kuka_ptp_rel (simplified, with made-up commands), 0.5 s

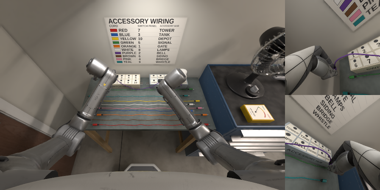R joints 21 12 -28 99 -25 -90 44, 645 -238 112, 9 -32 -94, 93 -32 19, 1, tips 16 38 135, 17 61 136, 7 48 69, -11 46 61. L joints 25 15 -20 96 -20 -91 39, 671 303 137, 4 31 -95, -91 -38 -16, 0, tips 16 -38 135, 17 -60 136, 7 -49 68, -11 -47 60. Torso joints 855. Base. Head 0 54. Camera 129 0 703, 58 0 -81, 0 -100 0

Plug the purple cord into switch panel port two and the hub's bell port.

R: PTP_REL {A1 4.12, A2 -0.07, A3 -0.40, A4 1.15, A5 7.90, A6 -1.29, A7 18.30}
R: GRIP(0.0)
L: PTP_REL {A1 3.73, A2 -2.28, A3 2.82, A4 -3.50, A5 6.47, A6 4.18, A7 15.11}
L: GRIP(0.0)
